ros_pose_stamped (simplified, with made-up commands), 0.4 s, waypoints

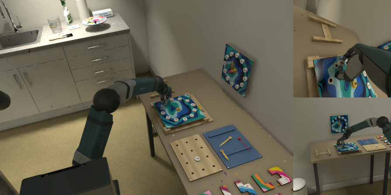R 482 -519 40, 0 0 -100, 64 -77 0, 10, tips 18 28 106, 18 62 108, 6 44 68. Base. Camera -491 -188 872, 77 -17 -61, -28 -96 -9
pose: {position: {x: 0.4821, y: -0.5189, z: 0.0402}, orientation: {x: -0.939, y: -0.343, z: 0.002, w: 0.001}}
gripper: {position: 0.0102}
thumb: {thumb_x: 0.0175, thumb_y: 0.0279, thumb_z: 0.1062}
index: {index_x: 0.0181, index_y: 0.0625, index_z: 0.1078}
middle: {middle_x: 0.0062, middle_y: 0.0438, middle_z: 0.0679}
base: {forward: 0.0000, left: 0.0000, turn_left: 0.000}

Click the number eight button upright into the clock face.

pose: {position: {x: 0.4812, y: -0.5203, z: 0.0270}, orientation: {x: -0.939, y: -0.343, z: 0.001, w: 0.001}}
gripper: {position: 0.0071}
thumb: {thumb_x: 0.0174, thumb_y: 0.0288, thumb_z: 0.1056}
index: {index_x: 0.0186, index_y: 0.0592, index_z: 0.1064}
middle: {middle_x: 0.0061, middle_y: 0.0438, middle_z: 0.0678}
